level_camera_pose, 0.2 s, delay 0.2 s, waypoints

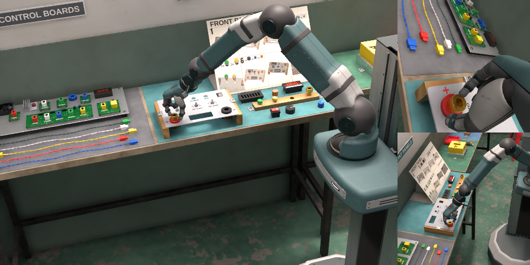R -150 1042 1663, -1 100 -1, -80 0 59, 20, tips 15 23 124, 16 71 125, 6 44 74. Base. Camera 1117, -4 56 83, 100 6 0
R462760666499600499420500559020t500500500i500500500m500500500 B500500500

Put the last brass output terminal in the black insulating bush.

R467753668500600499419500559022t500498500i499502500
